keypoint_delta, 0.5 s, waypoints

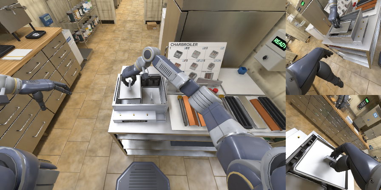R -79 483 461, -3 99 10, -100 -3 1, 7, tips 15 37 124, 23 58 126, 6 60 125, -10 43 56, -22 42 51. L -399 412 290, 1 100 0, -64 1 -76, 96, tips 15 12 123, 21 -106 124, 4 -106 125, -13 -107 122, -28 -104 102. Base. Head 0 52. Camera 647, 0 79 61, 100 0 0

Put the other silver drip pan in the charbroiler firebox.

R499557502493500486506501486t504519493i498488496m499492496r500499500l501500500 L500500500 B500500500
